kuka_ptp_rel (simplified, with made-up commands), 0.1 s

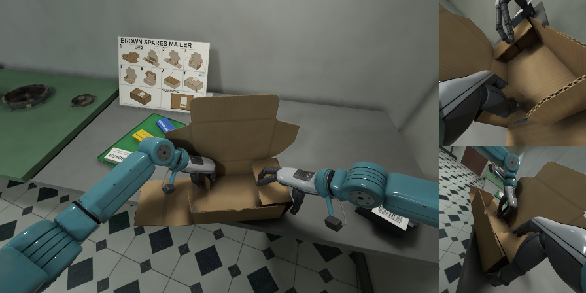R joints 59 59 -80 112 58 -27 11, 464 -157 873, 12 20 -97, 66 72 23, 96, tips 16 -10 123, 22 106 124, 4 108 125. L joints 46 14 -43 73 57 -61 -38, 543 46 818, 5 -4 -100, -39 92 -5, 0, tips 19 -40 124, 22 -55 126, 5 -50 123. Torso joints 320. Base. Head 0 45. Camera 143 0 1379, 71 0 -70, 0 -100 0

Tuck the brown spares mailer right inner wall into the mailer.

R: PTP_REL {A1 0.22, A2 -0.04, A3 -0.30, A4 -0.53, A5 1.89, A6 0.53, A7 -2.13}
